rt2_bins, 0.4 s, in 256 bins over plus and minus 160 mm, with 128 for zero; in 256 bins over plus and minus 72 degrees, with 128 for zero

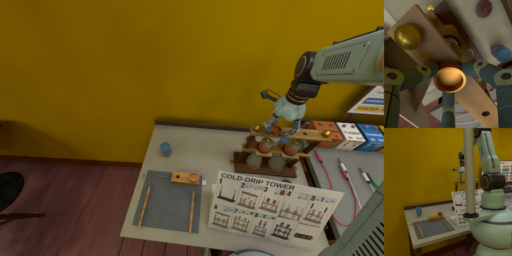R 441 -58 1045, 0 -1 -100, 38 -92 1, 37, tips 0 -23 146, 23 15 146, -26 16 146. Base. Head 6 52. Camera 47 218 1516, 61 6 -79, 10 -99 0

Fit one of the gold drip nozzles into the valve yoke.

0 128 128 128 128 128 128 124 128 109 128 141 134 129 115 135 128 128 128 128 128 128
